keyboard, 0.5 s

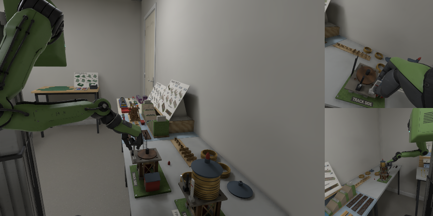R -109 355 681, 7 98 16, 99 -9 10, 6, tips 15 32 124, 15 62 126, 7 43 73, -10 40 66. Base. Camera 524, 1 26 97, 100 -3 0

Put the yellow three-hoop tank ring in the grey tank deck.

> r20 w1 l1
